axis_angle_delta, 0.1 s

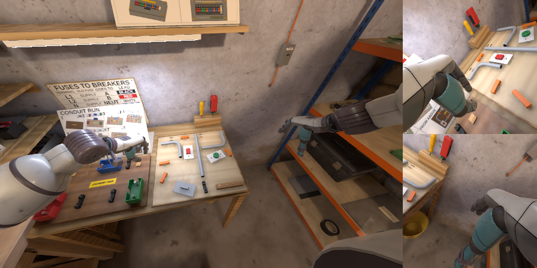R 500 -481 1064, 0 0 -100, 100 0 0, 119, tips 21 -14 152, 30 130 154, 6 130 155. L 562 221 999, 10 -2 -99, -86 51 -10, 11, tips 21 -36 153, 23 -81 155, 9 -54 93. Base. Head -8 45. Camera 141 -11 1526, 70 -10 -71, -14 -99 0

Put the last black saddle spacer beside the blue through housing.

right position: 0.0 0.0 0.0; rotation: 0.94 -0.32 0.12 0.1
left position: -0.6 -3.9 1.1; rotation: -0.03 0.54 -0.84 4.3; gripper: 1.1; thumb: 0.0 0.0 0.0; index: 0.0 0.1 0.0; middle: 0.0 0.0 0.0
base: 0.0 0.0 0.0
